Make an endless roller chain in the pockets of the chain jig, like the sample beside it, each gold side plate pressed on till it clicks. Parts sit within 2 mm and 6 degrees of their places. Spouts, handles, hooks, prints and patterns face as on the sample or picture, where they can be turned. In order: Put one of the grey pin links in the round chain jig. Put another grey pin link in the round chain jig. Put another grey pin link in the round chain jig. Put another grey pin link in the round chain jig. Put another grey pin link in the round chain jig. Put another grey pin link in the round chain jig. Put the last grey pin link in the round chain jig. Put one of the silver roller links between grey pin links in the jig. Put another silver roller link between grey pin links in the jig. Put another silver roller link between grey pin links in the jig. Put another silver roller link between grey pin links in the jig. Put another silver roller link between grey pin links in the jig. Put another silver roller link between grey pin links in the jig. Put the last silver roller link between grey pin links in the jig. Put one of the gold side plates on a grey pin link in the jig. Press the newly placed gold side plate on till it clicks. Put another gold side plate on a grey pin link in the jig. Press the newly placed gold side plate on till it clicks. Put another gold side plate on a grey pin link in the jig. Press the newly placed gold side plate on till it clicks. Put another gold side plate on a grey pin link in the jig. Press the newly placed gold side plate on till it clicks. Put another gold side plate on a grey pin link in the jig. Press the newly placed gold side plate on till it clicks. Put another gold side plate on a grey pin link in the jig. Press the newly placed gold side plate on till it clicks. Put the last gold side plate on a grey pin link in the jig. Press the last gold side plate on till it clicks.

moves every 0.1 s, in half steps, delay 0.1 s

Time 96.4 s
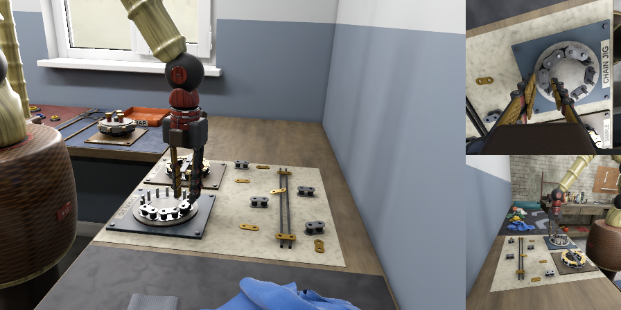C522 R476599436499600500404500528031e411449447

R551494518500434500500
R563496521500430500500
R564498524500430500500
R564496524501430498500
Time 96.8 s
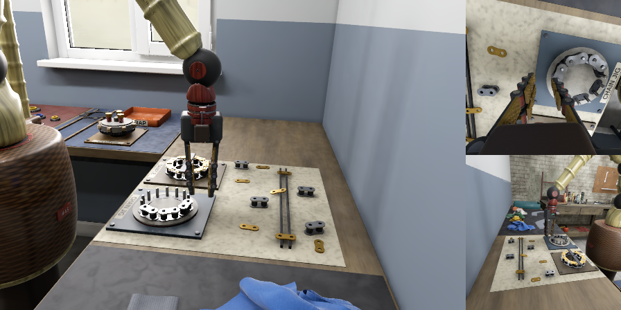C522 R486598439499600499401499484034e416452449

R564496524501430498500
R565496522501430498500
R565498522501430498500
R565498522501428498500
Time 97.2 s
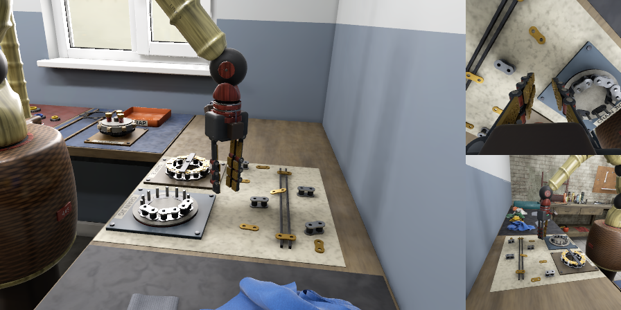C522 R500598444499600499422499438034e423457451

R564504524501428498500
R562512523501430498500
R557522520500432500500
R542526513500438500500
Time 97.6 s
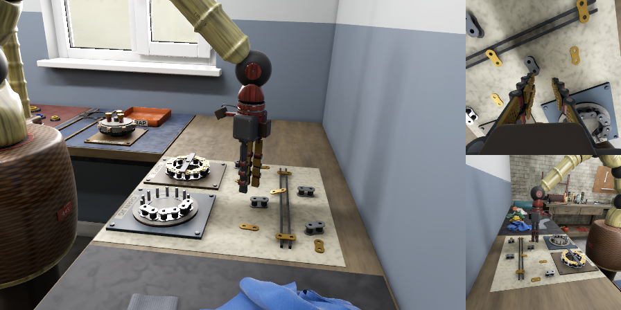C522 R514600449500600500462500407034e432464453

R527524508501448498500
R512516503501468498500
R502506501
R498500499501498498500
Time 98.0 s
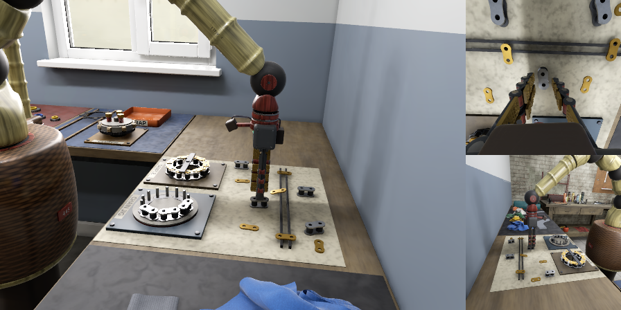C522 R521605452499600500498500400034e438471454

hold
hold
hold
R499508497
R499518497
